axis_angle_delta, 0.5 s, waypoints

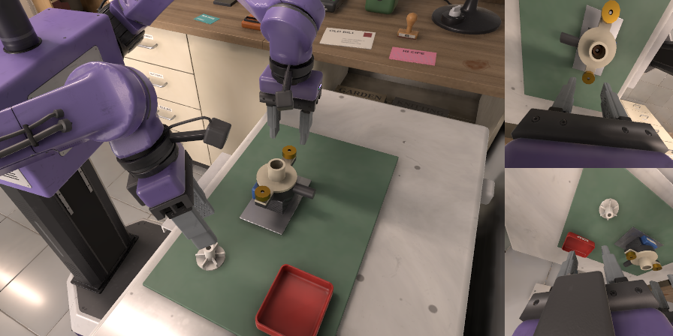R 513 -207 167, 34 3 -94, -49 86 -15, 46. L 565 46 142, 0 0 -100, -100 2 0, 46. Camera 704 -459 582, -28 64 -71, 94 35 -5

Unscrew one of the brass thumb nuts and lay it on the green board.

right position: 0.0 0.0 0.0; rotation: 0.35 0.04 -0.94 17.3
left position: 0.0 0.0 -1.8; rotation: -0.01 0.00 -1.00 6.0; gripper: 4.0
